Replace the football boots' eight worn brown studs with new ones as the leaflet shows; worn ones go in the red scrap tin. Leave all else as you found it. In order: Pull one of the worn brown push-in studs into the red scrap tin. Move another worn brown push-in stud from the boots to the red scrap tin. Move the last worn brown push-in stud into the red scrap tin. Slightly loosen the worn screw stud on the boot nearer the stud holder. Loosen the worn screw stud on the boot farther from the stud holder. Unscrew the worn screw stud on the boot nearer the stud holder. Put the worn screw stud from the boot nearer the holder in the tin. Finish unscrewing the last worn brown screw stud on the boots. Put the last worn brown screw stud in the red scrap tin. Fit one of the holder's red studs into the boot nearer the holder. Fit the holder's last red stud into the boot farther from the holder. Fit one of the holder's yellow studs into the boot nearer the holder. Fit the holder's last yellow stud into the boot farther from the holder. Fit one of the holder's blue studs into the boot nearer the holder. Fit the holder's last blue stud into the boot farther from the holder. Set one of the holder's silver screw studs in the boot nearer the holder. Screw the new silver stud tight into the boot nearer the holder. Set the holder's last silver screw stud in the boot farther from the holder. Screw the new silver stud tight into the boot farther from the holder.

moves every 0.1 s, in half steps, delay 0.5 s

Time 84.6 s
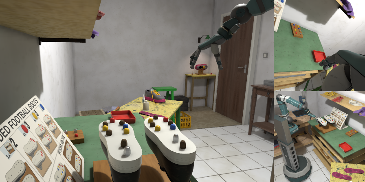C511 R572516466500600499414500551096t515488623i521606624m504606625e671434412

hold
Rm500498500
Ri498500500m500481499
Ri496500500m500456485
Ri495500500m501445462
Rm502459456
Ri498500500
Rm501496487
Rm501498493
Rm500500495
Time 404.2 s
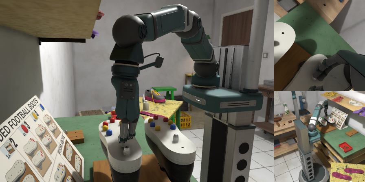C511 R491550369490587549498549413021t515528624i523562625m506566625e542476441

R500516500496622480500
R501516498498620480500
R503516499500618481500
R501516496502618482500
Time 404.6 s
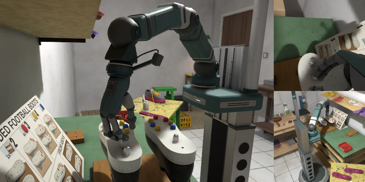C511 R492550369536589528435545439022t515528624i524564625m506566625e542472444

R501516496503618482500
R502516494505618485500
R504514493504618487500i499500500m501507503
R504512493505616489500i499491499m501509504
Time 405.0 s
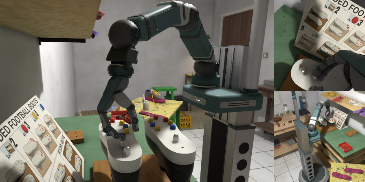C511 R492549367552583483416554504023t515528624i524566625m506565625e542469447

R502512492505616491500i499490499
R500510494504616495500i500492499m500510504
R499502491503592497500i499492498m500512504
R499492491501550498500i499493498
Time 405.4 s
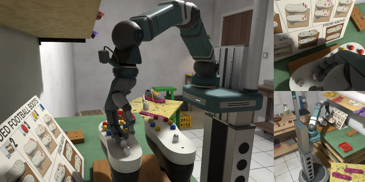C511 R491550366531578446452562562027t515528624i525577627m507563624e543468447

R497486495500516500500i498492498
Ri498490498
Ri498491498m500502500
Ri500499500m500497499
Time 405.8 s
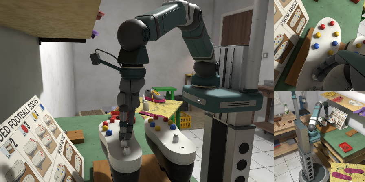C511 R490550366487579441516561578024t515528624i524570627m507562624e545470444

Ri500503501m500493498
R499498502497476501500i501504501m500493498
R499498502497434501500
R499500502497400503500
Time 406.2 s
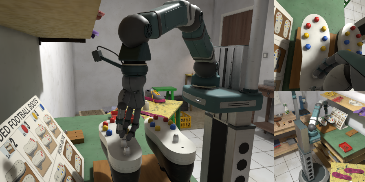C511 R489548365476580445532560573026t515528624i524564625m507573628e545471443

R501500503496388505500
R501500503496386507500
R501500503497386510500
R499500502496386511500
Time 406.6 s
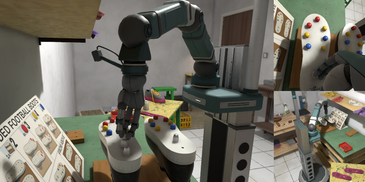C511 R490548365479580443528560575023t515528624i524564625m507568626e545470444

R501500503498386514500
R502500501499384516500
R501500503501382517500
R501500503503382518500
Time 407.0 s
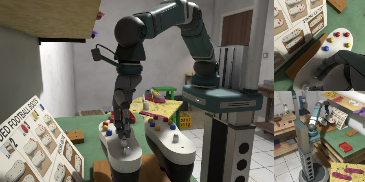C511 R491548365521578442468562572023t515528624i524565625m507566626e544468446

R501500503505382518500
R502500501507382519500
R502500501509380518500
R501500498511380518500
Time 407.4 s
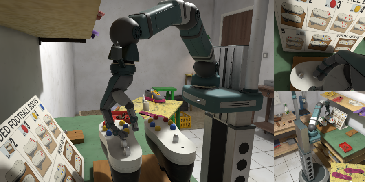C511 R493548367551581472421557523023t515528624i524565625m507566626e543468447

R501500498512380516500
R500500500514378515500
R500500500515378513500
R500500500515378511500
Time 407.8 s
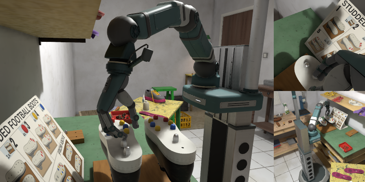C511 R493548369548587512421548463023t515528624i524565625m507566626e542471445

R501500498516378509500
R498500499517378507500
R498500499515378505500
R498500499513378504500
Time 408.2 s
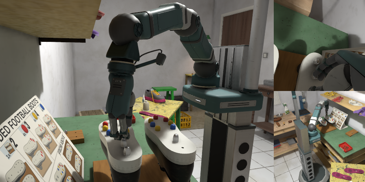C511 R491548370504588548479547414023t515528624i524565625m507566626e542475442

R501500498512380502500
R499498497512382502500
R498498499511382499500
R497498501509382499500
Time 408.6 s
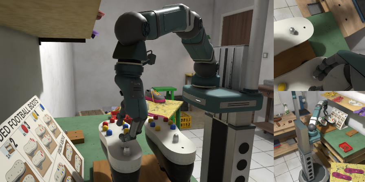C511 R489548369457581539547557433023t515528624i524565625m507566626e544477439

R500500500504384499500
R500506500503410499500
R500518500502454501500
R500522500500510500500
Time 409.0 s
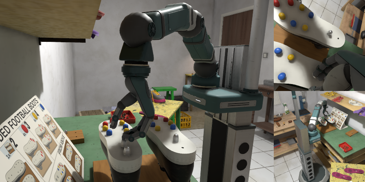C511 R488548367438578498578562496023t515528624i524565625m507566626e545475440

R501516498497566501500
R499512497496604501500i500504501
R497512497494618500500m500504502
R497510497492620500500i500507502
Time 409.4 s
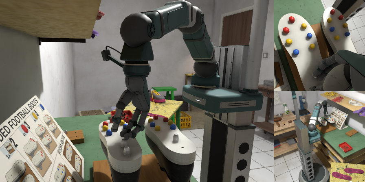C511 R489548365456579458558561554023t515528624i524565625m507566626e545472442

R496510499490622499500i500508502m500505503
R496510501488622498500i500509502
R496512501486622498500i500509502m501506503
R495512503485624495500i500510502
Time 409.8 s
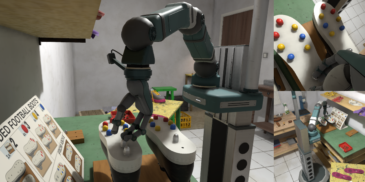C511 R489550367444579475572561531019t515528624i524561624m506563624e545474441

R495512503483626493500i501511502m501506502
R497514503484626491500i501511502m501506502
R496514505485624489500i501512502
R496514505485624487500m501506503
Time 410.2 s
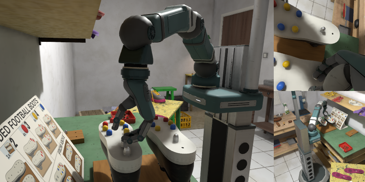C511 R489550368442579521570561463020t515528624i523562624m506564624e544477439

R497514503486624485500i501513503m502506503
R497516503488624484500
R499516504489624482500
R499516502491622481500i501513502
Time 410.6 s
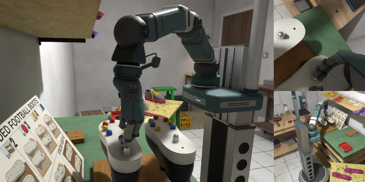C511 R490550369472584547524553419021t515528624i523562624m506565625e543477440

R499516502494622479500
R500516500496622478500
R500518500498620479500m500506502
R501518498500620481500m500507502
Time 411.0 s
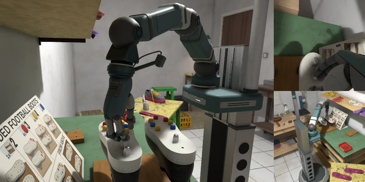C511 R492550369526589536448545427022t515528624i524564625m507565625e542473443

R501516498502620482500
R501516498503618482500m500507503
R501516498505618485500m500507503
R501516496506616487500
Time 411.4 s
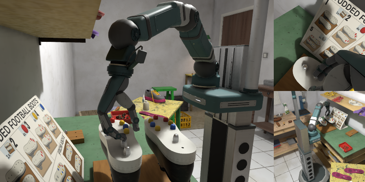C511 R493550368552585494415551487023t515528624i524566626m507565625e542469446

R503516497506616487500
R503518497505616491500i501512501m500508503
R503518497504616493500
R501510496504592495500i501513502
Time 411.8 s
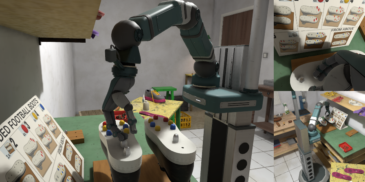C511 R492549366539579453439561550022t515528624i524565625m507565625e543468447

R501498496503548497500
R501492498503516499500
Ri501510501
Ri501507500m500502500
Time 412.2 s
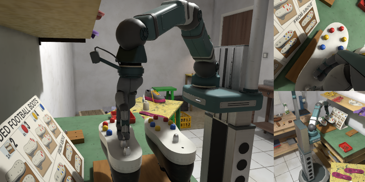C511 R490549365499578438499562578022t515528624i524565625m506565625e545469445

Ri500496499m500500499
R500500500i499490499m500499499
R499500502500476500500i499490499m500495498
R499498502497434501500m500495499
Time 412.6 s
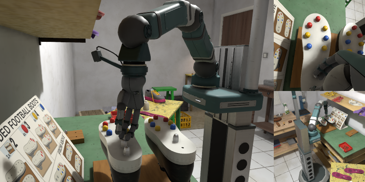C511 R489548365476580445532561573027t515528624i524570626m506570627e545470443

R500500500497402503500i499495499m500496499
R501500503496388505500i500499500
R501500503496386507500
R501500503495386509500
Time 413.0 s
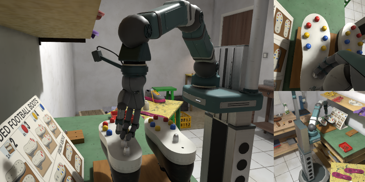C511 R489548365476580445532560573029t515528624i525572626m506571627e545470443

R501500503496386511500
R501500503498384514500
R501500503497384516500
R501500503501384517500
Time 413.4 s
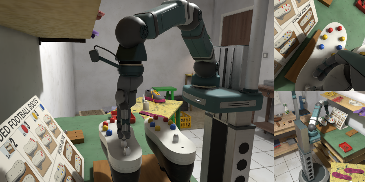C511 R491548365510579439484562577023t515528624i524565625m506566626e544469445

R499500502503382518500
R500500500505382518500
R502500501507380519500
R502500501509380518500
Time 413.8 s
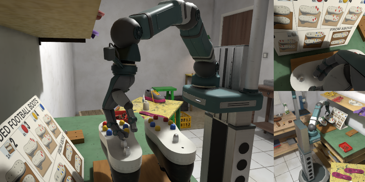C511 R492548366546580462429559538023t515528624i524566626m506566625e543468447

R500500500509378518500
R500500500512378516500
R502500501514378515500
R501500498515380513500
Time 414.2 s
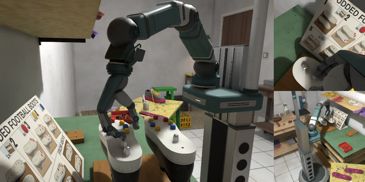C511 R492549368550586506418549471023t515528624i524566626m506566625e542470446

R501500498515378511500
R499500497516378509500
R498500499517378507500
R498500499515380505500
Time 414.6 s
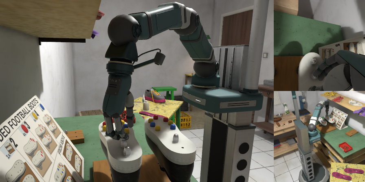C511 R491549370515589543463546419023t515528624i524566626m506566625e542474443

R498500499513378504500
R500500500512380502500
R500498500512382502500
R498498499511382499500
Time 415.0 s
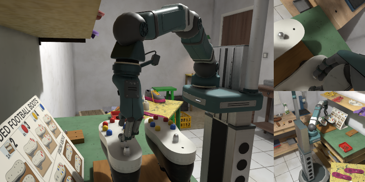C511 R489548369467583545532555423023t515528624i524566626m506566625e543477440

R498500499509382499500
R498502499504384499500
R500506500503410499500
R500516500503452499500
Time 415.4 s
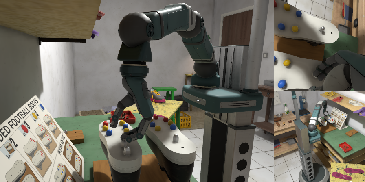C511 R488548368439578510576562478023t515528624i524566626m506566625e545476439

R501522498500508500500
R501516498497560501500
R499514496496594501500
R497512495496606501500i500505501m500503502
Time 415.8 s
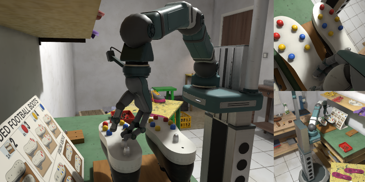C511 R488549366450579465565561545023t515528624i524566626m506566625e545473441

R495510496494608500500i500506501m500504502
R494510498491610501500i500507502m500505503
R494512498489612501500i500508502
R496512501488612498500m501505503
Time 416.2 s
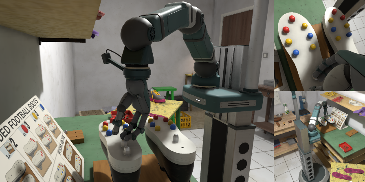C511 R489550366451579464564561547020t515528624i524562625m506563624e545473441

R496512501486612498500i501509502m501505503
R495512503487612496500m501506503
R494512505485612493500i501510502
R494514505486614491500i501510502m501506503
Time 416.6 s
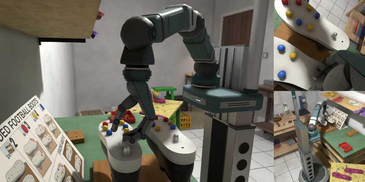C511 R489550368438579504578562488020t515528624i523562624m506563624e545476439

R494514506487614489500
R494514506487614488500i500505501m501507503
R496514507487612488500i499496499
R497514510488612486500i499494499m500508503
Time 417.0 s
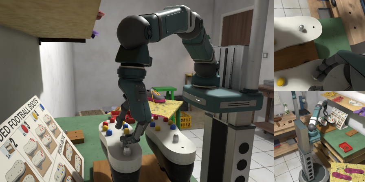C511 R490550369458582540546557432021t515528624i523563625m506564625e544477439

R497514510491612482500
R498514508491614481500i500497499m499508503
R500514506493612481500
R500514506496612480500m499508504
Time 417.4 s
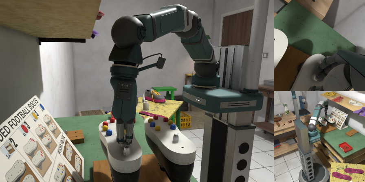C511 R491550369500588548484547413025t515528624i524572627m507564625e542476441

R503508505498588485500m499508504
R503496503500546492500m499509504
R503486503497504501500
R502478501489470515500
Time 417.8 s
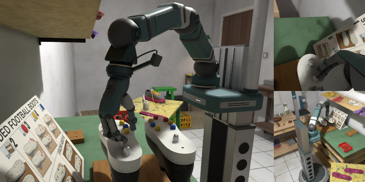C511 R492550368539589524430545444023t515528624i523566626m507565624e542472444

R500474500483450526500m499503501
R500478500484444533500m500495498
R499486497485444535500m501493497
R499492497486446538500
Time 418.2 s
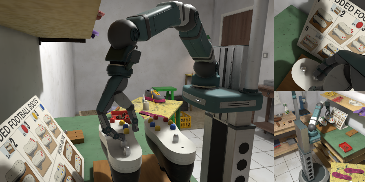C511 R492549368552585494415551488023t515528624i524565625m506567626e542469446

R499494497488450538500
R501496498491456537500
R501498498494464532500m500499500
R499498497496472526500
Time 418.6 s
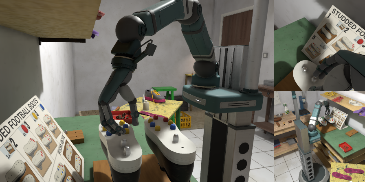C511 R492545368539592499416535459026t515528624i524565625m506572628e546462451

R498498499497482516500
hold
R500502500499498502500
R500500500
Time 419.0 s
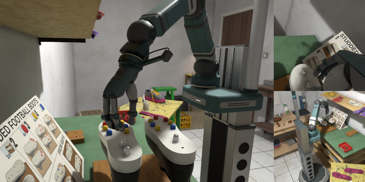C511 R491544367513599501430510429023t515528624i524565625m507566625e550455455

hold
R495496509500502500500
R486490525500504500500
R474484544500508500500
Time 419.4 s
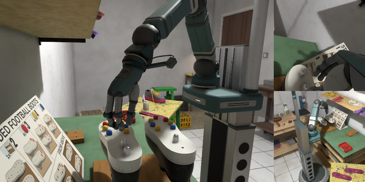C511 R490544367500600500440500420023t515528624i524565625m507566625e552454457

R460480561500512500500
R448484574501516498500
R436492583501518498500
R429500587500520500500
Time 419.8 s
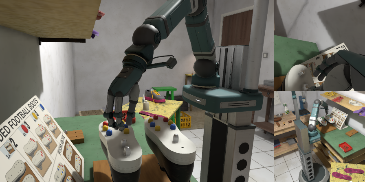C511 R490544368500600500440500420023t515528624i524565625m507566625e552453457

R428508589500520500500
R426514588500520500500
R428518591500520500500
R428522591500520500500
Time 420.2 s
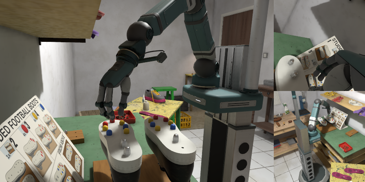C511 R482540379500600500434500425023t515528624i524565625m507566625e551450463

R430526589500520500500
R432532590500520500500
R432534590502518501500
R434536590502518501500
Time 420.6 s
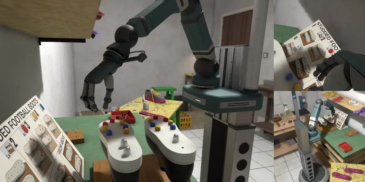C511 R469542397500600500424500435023t515528624i524565625m507566625e547448470

R437538589500518500500
R438540590500520500500
R440544590500518500500
R440546590499518502500
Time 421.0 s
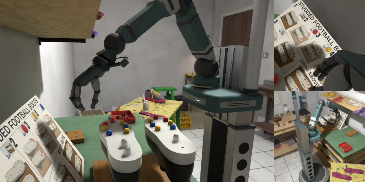C511 R455547415500600500415500447023t515528624i524565625m507566625e541450474

R443546589499518502500
R445548590500518500500
R445550588500516500500
R446554586502516501500
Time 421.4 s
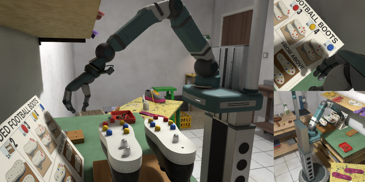C511 R442555433501600500409501459023t515528624i524565625m507566625e534454479

R447556584499516502500
R448554578499514502500
R454550567500512500500
R462540553500508500500
